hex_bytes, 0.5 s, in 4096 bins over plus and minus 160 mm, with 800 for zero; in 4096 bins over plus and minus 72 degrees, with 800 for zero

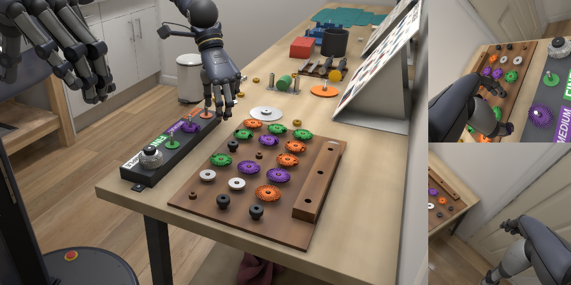R -170 141 369, 0 100 0, 96 0 -27, 96, tips 15 -12 123, 21 106 124, 4 106 125, -13 107 122, -28 104 102. L 0 377 788, 0 100 1, -41 -1 91, 64, tips 15 -7 124, 24 -87 126, 6 -86 126, -10 -40 65, -21 -39 59. Base. Camera 472, 0 51 86, 100 1 0

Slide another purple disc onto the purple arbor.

8008008008008008000008008008008008008008008008008008008008008008003F353C8EE8027F88C6545800800800800800800800800800800801813800800800800800800
